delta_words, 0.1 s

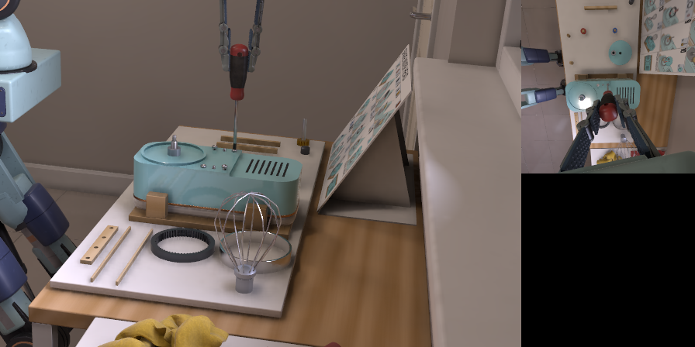R -18 344 1480, 0 100 1, 100 0 9, 31. Base. Camera 1366, 2 35 93, 100 -6 0

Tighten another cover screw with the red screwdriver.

R left 3 down 5 cw 14 tipleft 1 close 9 B500500500
